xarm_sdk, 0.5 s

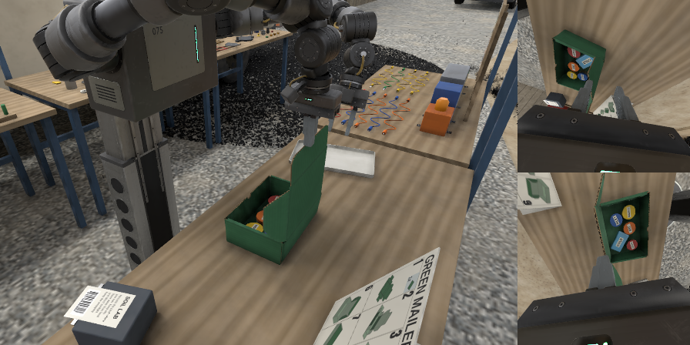R 540 -35 1127, 1 2 -100, -100 -1 -1, 0. L 541 197 1061, 1 -42 -91, 98 17 -7, 40. Base. Camera 784 -698 1483, -41 73 -54, 86 50 2
right.set_servo_cartesian([539.5, -34.7, 1126.7, -179.6, 1.2, -89.5])
right.set_gripper_position(0)
left.set_servo_cartesian([541.0, 197.2, 1060.5, -175.5, 24.6, 101.5])
left.set_gripper_position(311)
base.move(0.0, 0.0, 0.0)

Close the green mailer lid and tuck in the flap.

right.set_servo_cartesian([497.5, -34.1, 1093.8, -179.9, 1.1, -89.3])
right.set_gripper_position(2)
left.set_servo_cartesian([542.0, 197.2, 1059.6, -175.1, 24.7, 101.7])
